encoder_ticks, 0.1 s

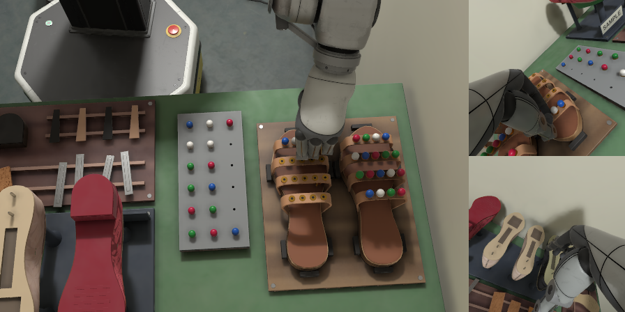R joints 87 30 -58 91 -125 95 -108, 629 54 302, 0 0 -100, 100 0 0, 104, tips 9 -10 133, 25 112 135, 7 113 135, -11 113 131. L joints -4 43 15 110 50 -69 -5, 520 556 46, 8 -1 -100, -99 12 -8, 0, tips 19 -44 121, 20 -57 123, 7 -47 74, -11 -44 66. Torso joints 746. Base. Camera 862 483 839, -37 -5 -93, -9 100 -2
3041,2388,1390,3081,627,3128,817,104,9,-10,133,25,112,135,7,113,135,-11,113,131,2004,2539,2223,3295,2616,1260,1986,0,19,-44,121,20,-57,123,7,-47,74,-11,-44,66,746,0,0,2048

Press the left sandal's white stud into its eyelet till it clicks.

3042,2386,1390,3078,627,3127,815,104,9,-10,133,25,112,135,7,113,135,-11,113,131,2004,2537,2219,3288,2615,1262,1983,0,19,-50,119,21,-50,120,7,-47,71,-11,-45,63,746,0,0,2048
